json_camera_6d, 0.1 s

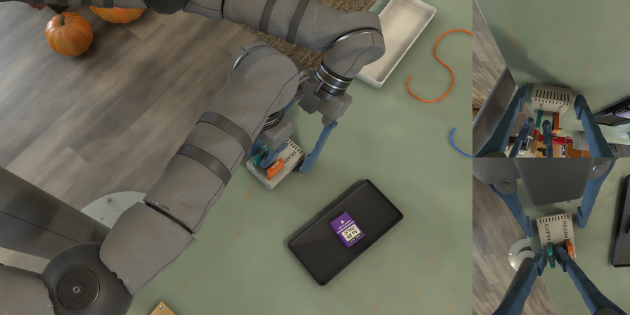R 49 -8 755, 6 40 91, 69 65 -33, 18. L 104 -19 795, -37 69 62, 69 65 -31, 94. Camera 759, -7 -37 -93
{"right": {"position": [0.049, -0.008, 0.755], "rotation": [0.725, -0.645, 0.239, 0.686, 0.649, -0.329], "gripper": 0.018}, "left": {"position": [0.104, -0.019, 0.795], "rotation": [0.621, -0.313, 0.718, 0.690, 0.653, -0.312], "gripper": 0.094}}

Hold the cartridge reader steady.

{"right": {"position": [0.047, -0.018, 0.730], "rotation": [0.725, -0.650, 0.228, 0.686, 0.650, -0.328], "gripper": 0.022}, "left": {"position": [0.104, -0.021, 0.795], "rotation": [0.621, -0.314, 0.718, 0.691, 0.652, -0.313], "gripper": 0.094}}
